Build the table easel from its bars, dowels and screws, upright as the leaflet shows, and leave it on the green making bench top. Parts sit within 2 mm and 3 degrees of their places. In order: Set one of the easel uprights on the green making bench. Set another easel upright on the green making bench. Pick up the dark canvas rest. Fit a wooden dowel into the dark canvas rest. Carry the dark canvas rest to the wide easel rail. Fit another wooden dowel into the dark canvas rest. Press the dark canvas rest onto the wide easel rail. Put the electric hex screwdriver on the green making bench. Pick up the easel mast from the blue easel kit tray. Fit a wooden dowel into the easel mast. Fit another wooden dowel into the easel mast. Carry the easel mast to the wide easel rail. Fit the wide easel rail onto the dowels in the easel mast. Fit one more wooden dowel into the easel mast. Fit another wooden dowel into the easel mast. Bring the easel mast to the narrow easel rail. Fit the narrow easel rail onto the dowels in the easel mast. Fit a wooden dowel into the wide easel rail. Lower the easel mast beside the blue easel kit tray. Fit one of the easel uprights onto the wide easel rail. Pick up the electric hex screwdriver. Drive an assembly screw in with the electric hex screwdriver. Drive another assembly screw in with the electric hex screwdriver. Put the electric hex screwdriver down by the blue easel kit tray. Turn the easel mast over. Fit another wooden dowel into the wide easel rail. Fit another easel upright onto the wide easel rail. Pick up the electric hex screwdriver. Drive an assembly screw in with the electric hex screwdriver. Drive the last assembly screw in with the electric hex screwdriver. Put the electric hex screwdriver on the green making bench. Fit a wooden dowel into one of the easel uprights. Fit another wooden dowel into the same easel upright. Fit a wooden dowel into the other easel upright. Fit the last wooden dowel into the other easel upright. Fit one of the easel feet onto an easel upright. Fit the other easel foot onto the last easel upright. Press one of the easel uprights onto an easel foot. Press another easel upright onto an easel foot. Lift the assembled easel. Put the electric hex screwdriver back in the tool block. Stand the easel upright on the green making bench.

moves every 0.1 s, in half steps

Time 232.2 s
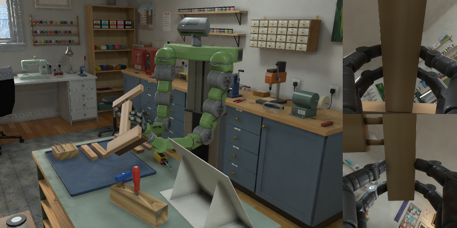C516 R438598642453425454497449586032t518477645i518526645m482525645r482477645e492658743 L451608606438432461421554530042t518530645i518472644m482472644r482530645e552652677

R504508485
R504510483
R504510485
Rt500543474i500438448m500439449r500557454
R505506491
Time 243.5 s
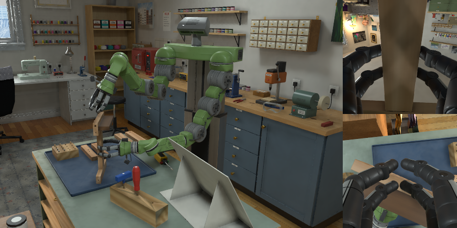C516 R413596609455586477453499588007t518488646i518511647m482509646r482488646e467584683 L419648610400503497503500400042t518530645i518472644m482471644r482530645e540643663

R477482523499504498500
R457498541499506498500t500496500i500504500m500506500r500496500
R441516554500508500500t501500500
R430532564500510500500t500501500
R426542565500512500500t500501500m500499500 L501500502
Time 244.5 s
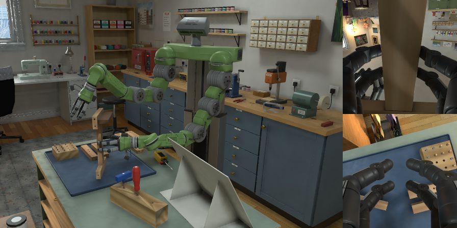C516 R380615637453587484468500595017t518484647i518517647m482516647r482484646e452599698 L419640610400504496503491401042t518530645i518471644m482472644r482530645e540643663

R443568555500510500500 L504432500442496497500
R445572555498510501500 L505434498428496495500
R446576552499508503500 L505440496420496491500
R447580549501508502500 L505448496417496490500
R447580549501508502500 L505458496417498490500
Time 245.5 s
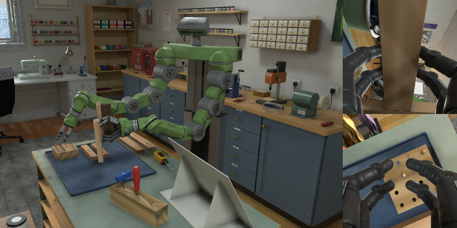C516 R351655662451587491482500598017t518484647i518516647m482516647r482484646e443618712 L419623607402509481490400500042t518530645i518471644m482471644r482529645e539642665

R487524515 L505516496423500484500
R496508506 L505522496427500482500
L505520496436500484500
L505516498456500489500
L506508499475500493500
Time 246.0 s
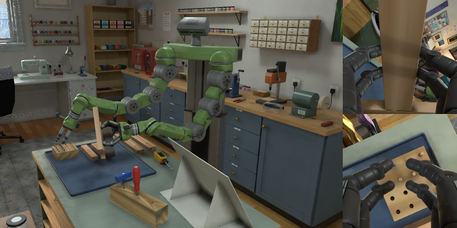C516 R350658663451586491482500598017t518484647i518516647m482516647r482484646e443619714 L420629606404511475477418553042t518530645i518471644m482471644r482529645e540644667

L504502500
hold
R505498502500502500500
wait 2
R503496501
L503496503500500500500
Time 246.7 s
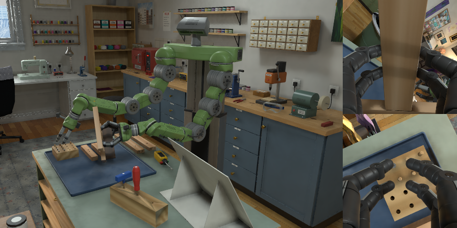C516 R350658663451587491483500599017t518484647i518516647m482516647r482484646e443619713 L420630606404511475477419555042t518530645i518471644m482471644r482529645e540644667

R501500502
R500506500
R497516499500498500500 L504494500
R495524498
R496526500
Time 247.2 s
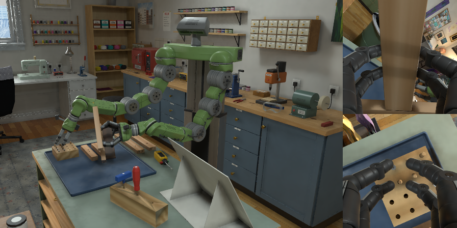C516 R349661663451587491482500598017t518484647i518516647m482516647r482484646e442619713 L420630606404511475477420555042t518530645i518471644m482471644r482529645e540644667

R498522501
R503518501
R503510501
hold
R503500501
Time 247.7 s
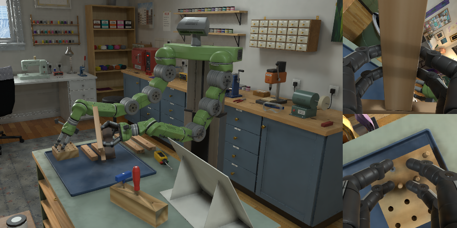C516 R348666663451587491482500598017t518484647i518516647m482516646r482484646e442620713 L420630606404511475477420555042t518530645i518471644m482471644r482529645e540644667

Rt500501500i500498500m500499500
Rt500505500i500494500m500495500r500504500
hold
Rt500505500i500494500m500495500r500505500
Rt500505500i500494500m500495500r500505500
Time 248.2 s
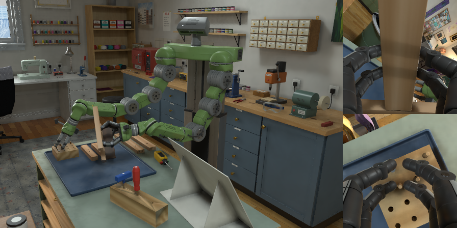C516 R348666663451587491482500598006t518489647i518511647m482512646r482487646e442620713 L420630606404511475477420555042t518530645i518471644m482471644r482529645e540644667

Rt500505500i500494500m500495500r500505500
Rt500505500i500495500m500495500r500505500
Rt500502499i500496498m500496498r500503498
Rt500504497i500492495m500492496r500508496
Rt500502498i500495497m500495497r500504497
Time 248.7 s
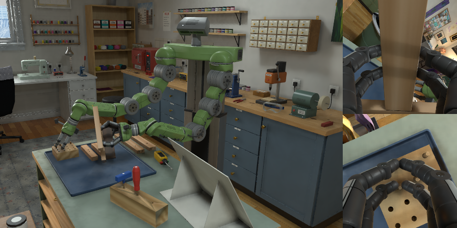C516 R348666663451587491482500598000t518493646i518506646m482509646r482490646e442620713 L420630606404511475477420555042t518530645i518471644m482471644r482529645e540644667

Rr500504498
R505498502r500504499
Rm500496499
hold
Rt500501499i500498499m500497499r500503499
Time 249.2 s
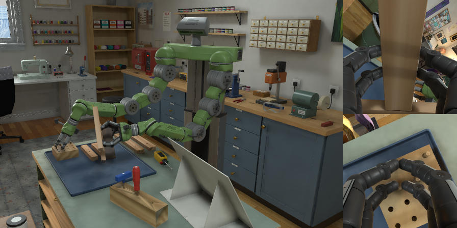C516 R348666663451587491482500598000t518493646i518506646m482509646r482490646e442620713 L420630606404511475477420555042t518530645i518471644m482471644r482529645e540644667

Rt500497500i500504500m500501500r500499500
Rt500493500i500508500m500505500r500496500
Rt500493501i500509501m500505501r500495501
Rm500506501r500495501
Rr500495501
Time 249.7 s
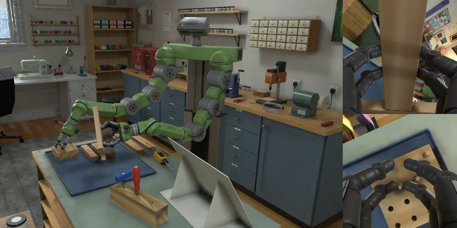C516 R348666663451587491482500598013t518486647i518514647m482512646r482488646e442620713 L420630606404511475477420555042t518530645i518471644m482471644r482529645e540644667

Ri500501500m500505501r500495501
R505498502t500502500i500498500m500502501r500498501
Rt500506500i500494500m500496501r500504501
Rm500496500r500504500
R504500500t500506500i500494500m500494500r500506500
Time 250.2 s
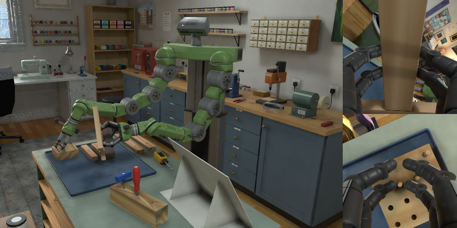C516 R348666663451587491482500598005t518490647i518511647m482513647r482487647e442620713 L420630606404511475477420555042t518530645i518471644m482471644r482529645e540644667

Rt500505500i500494500m500494500r500506500
Rt500505500i500495500m500494500r500506500
Rt500502499i500496498m500496498r500504498
Rt500504497i500493496m500492496r500507496
Rt500502498i500495497m500494497r500506497
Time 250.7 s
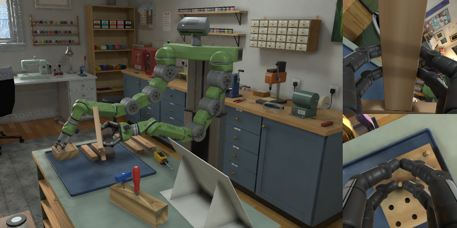C516 R348666662451587491482500598000t518494647i518506647m482510647r482489647e442620713 L420630606404511475477420555042t518530645i518471644m482471644r482529645e540644667

Ri500496498
Rm500495498
hold
hold
Rt500501499i500498498m500497498r500504498
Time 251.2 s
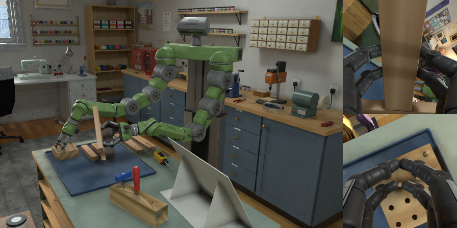C516 R348666662451587491482500598000t518493646i518506646m482510647r482489647e442620713 L420630606404511475477420555042t518530645i518471644m482471644r482529645e540644667

Rt500496500i500504500m500501499r500500499
Rt500493500i500508500m500505500r500496500
Rt500493500m500505500r500496500
Ri500506501m500505501r500495501
Rr500495501
